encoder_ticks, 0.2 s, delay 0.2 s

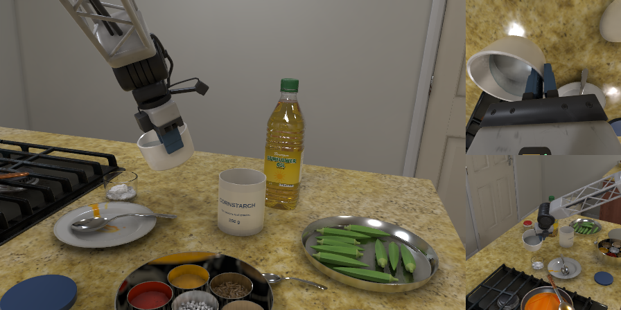R joints -13 22 14 84 -22 47 70, 985 163 129, 31 -22 -93, -68 -73 -6, 7. Camera 215 -189 376, 92 26 -30, 28 -96 4
1904,2295,2212,3001,1793,2583,2841,7

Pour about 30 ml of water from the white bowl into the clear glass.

1902,2291,2213,3005,1792,2578,2845,0
